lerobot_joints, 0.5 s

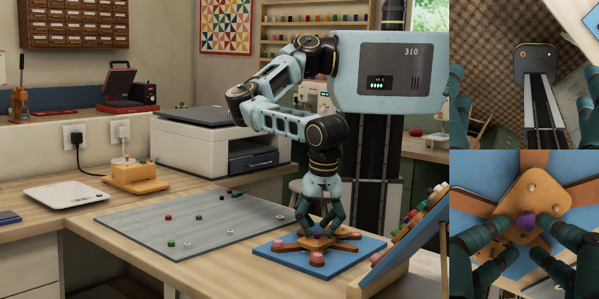R joints 55 43 -64 85 -109 96 -52, 479 -240 54, -17 0 -99, -1 -100 0, 25, tips 18 -20 131, 19 21 131, -19 13 129, -19 -13 129. L joints 110 39 -83 110 -68 103 -16, 396 113 349, 0 0 -100, 0 -100 0, 112, tips 19 66 131, 19 -66 131, -19 -66 131, -19 66 131. Torso joints 802. Base. Camera 1587 -415 455, -98 -3 -21, -3 100 2
{"right_j1.pos": 54.5, "right_j2.pos": 42.5, "right_j3.pos": -63.9, "right_j4.pos": 85.0, "right_j5.pos": -109.3, "right_j6.pos": 95.9, "right_j7.pos": -52.1, "right_grip.pos": 22, "right_thumb_x.pos": 18.2, "right_thumb_y.pos": -20.4, "right_thumb_z.pos": 130.9, "right_index_x.pos": 18.6, "right_index_y.pos": 20.8, "right_index_z.pos": 131.1, "right_middle_x.pos": -18.6, "right_middle_y.pos": 13.2, "right_middle_z.pos": 128.8, "right_ring_x.pos": -18.6, "right_ring_y.pos": -13.3, "right_ring_z.pos": 128.8, "left_j1.pos": 109.9, "left_j2.pos": 39.3, "left_j3.pos": -82.8, "left_j4.pos": 109.7, "left_j5.pos": -68.4, "left_j6.pos": 102.9, "left_j7.pos": -16.2, "left_grip.pos": 100, "left_thumb_x.pos": 18.6, "left_thumb_y.pos": 66.1, "left_thumb_z.pos": 131.0, "left_index_x.pos": 18.6, "left_index_y.pos": -66.1, "left_index_z.pos": 131.0, "left_middle_x.pos": -18.6, "left_middle_y.pos": -66.1, "left_middle_z.pos": 131.0, "left_ring_x.pos": -18.6, "left_ring_y.pos": 66.2, "left_ring_z.pos": 131.0, "t1.pos": 802.5, "forward.pos": 0.0, "left.pos": 0.0, "turn_left.pos": 0.0}

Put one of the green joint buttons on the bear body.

{"right_j1.pos": 52.6, "right_j2.pos": 52.1, "right_j3.pos": -60.5, "right_j4.pos": 94.6, "right_j5.pos": -106.1, "right_j6.pos": 96.7, "right_j7.pos": -45.7, "right_grip.pos": 22, "right_thumb_x.pos": 18.2, "right_thumb_y.pos": -20.5, "right_thumb_z.pos": 131.1, "right_index_x.pos": 18.6, "right_index_y.pos": 19.8, "right_index_z.pos": 131.1, "right_middle_x.pos": -18.6, "right_middle_y.pos": 20.3, "right_middle_z.pos": 130.5, "right_ring_x.pos": -18.6, "right_ring_y.pos": -20.4, "right_ring_z.pos": 130.6, "left_j1.pos": 110.0, "left_j2.pos": 39.3, "left_j3.pos": -82.8, "left_j4.pos": 109.7, "left_j5.pos": -68.4, "left_j6.pos": 102.9, "left_j7.pos": -16.0, "left_grip.pos": 100, "left_thumb_x.pos": 18.6, "left_thumb_y.pos": 66.1, "left_thumb_z.pos": 131.0, "left_index_x.pos": 18.6, "left_index_y.pos": -66.1, "left_index_z.pos": 131.0, "left_middle_x.pos": -18.6, "left_middle_y.pos": -66.1, "left_middle_z.pos": 131.0, "left_ring_x.pos": -18.6, "left_ring_y.pos": 66.2, "left_ring_z.pos": 131.0, "t1.pos": 802.5, "forward.pos": 0.0, "left.pos": 0.0, "turn_left.pos": 0.0}
